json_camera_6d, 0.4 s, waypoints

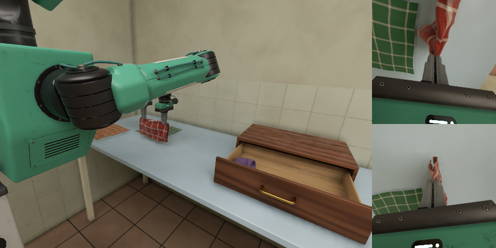R -127 -8 1019, -4 95 31, -56 23 -79, 2. L -270 -46 1116, -4 95 31, -56 23 -79, 2. Base. Camera 462, 4 -95 -31
{"right": {"position": [-0.127, -0.008, 1.019], "rotation": [0.825, 0.209, -0.526, -0.564, 0.230, -0.793], "gripper": 0.002}, "left": {"position": [-0.270, -0.046, 1.116], "rotation": [0.828, 0.200, -0.525, -0.560, 0.234, -0.795], "gripper": 0.002}, "base": [0.000, 0.000, 0.000]}

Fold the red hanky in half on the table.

{"right": {"position": [-0.128, -0.009, 1.019], "rotation": [0.823, 0.210, -0.528, -0.566, 0.230, -0.792], "gripper": 0.000}, "left": {"position": [-0.271, -0.045, 1.118], "rotation": [0.826, 0.201, -0.527, -0.563, 0.234, -0.793], "gripper": 0.000}, "base": [0.000, 0.000, 0.001]}
